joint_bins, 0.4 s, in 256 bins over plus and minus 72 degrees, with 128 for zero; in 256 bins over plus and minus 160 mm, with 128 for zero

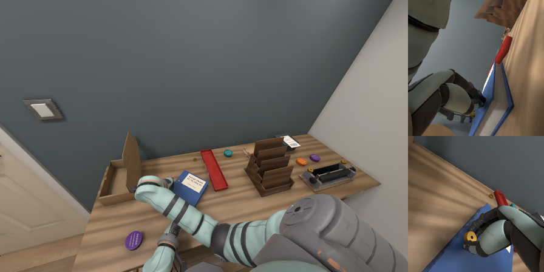R joints 24 -3 -21 94 16 -134 124, 465 -145 47, 0 0 -100, 53 -85 0, 14, tips 13 24 105, 20 51 105, 5 50 105. L joints 16 9 -65 97 -35 -36 47, 353 -143 42, 63 -29 -72, -34 74 -59, 0, tips 10 -38 103, 18 -39 104, 3 -42 106. Torso joints 283. Base. Camera 108 -53 645, 62 -49 -61, -59 -81 5

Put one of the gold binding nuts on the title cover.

130 135 122 130 138 126 131 53 127 114 132 129 134 130 128 137 131 128 128 128 127 128 128 128 0 128 128 128 128 128 128 128 128 128 127 128 128 128
